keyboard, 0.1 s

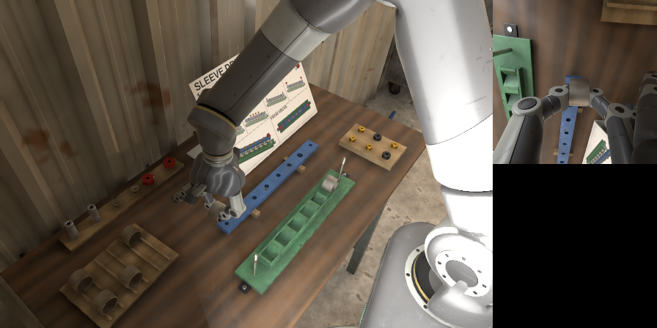R -48 719 545, -1 100 0, -82 -1 58, 0, tips 0 -9 175, 30 107 171, 0 8 177, -30 98 175. Base. Camera 816, 1 72 70, 100 -2 0

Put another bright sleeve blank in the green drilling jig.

> d21 w8
